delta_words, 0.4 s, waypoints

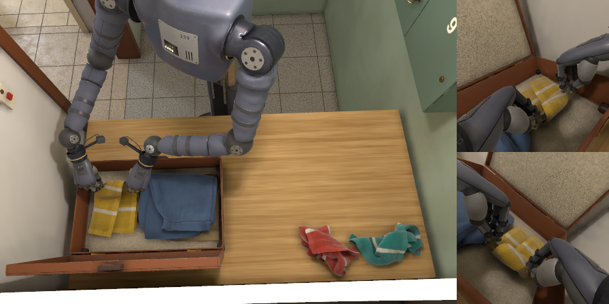R -521 1309 365, 11 99 -9, 20 -11 -97, 0, tips 17 41 124, 22 54 126, 6 53 126, -13 47 122, -28 49 109. L -407 1312 366, -42 91 1, 27 11 96, 0, tips 18 -39 125, 22 -53 126, 5 -48 125, -12 -46 121, -28 -49 109. Base. Camera 1402, -2 94 35, 100 2 0

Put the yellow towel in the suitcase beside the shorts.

R down 24 away 7 tipaway 2t505541474i497473486m498485492r500500500l500500500 L down 24 away 7 tipaway 2t504454471i495530484m500511493l500500500
